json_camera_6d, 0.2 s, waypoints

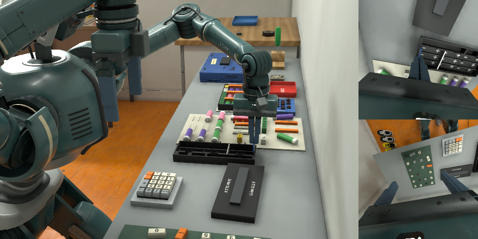R -90 -33 725, 4 92 39, 22 -39 90, 110. L 202 51 1184, 3 92 39, -98 -5 21, 2. Base. Camera 577, -4 -92 -39
{"right": {"position": [-0.090, -0.033, 0.725], "rotation": [-0.976, -0.047, 0.214, 0.215, -0.391, 0.895], "gripper": 0.110}, "left": {"position": [0.202, 0.051, 1.184], "rotation": [-0.211, 0.389, -0.897, -0.977, -0.051, 0.208], "gripper": 0.002}, "base": [0.000, 0.000, 0.000]}

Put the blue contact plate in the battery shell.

{"right": {"position": [-0.091, -0.033, 0.725], "rotation": [-0.976, -0.047, 0.214, 0.215, -0.391, 0.895], "gripper": 0.110}, "left": {"position": [0.202, 0.052, 1.185], "rotation": [-0.206, 0.392, -0.897, -0.978, -0.049, 0.203], "gripper": 0.000}, "base": [0.000, 0.000, 0.000]}
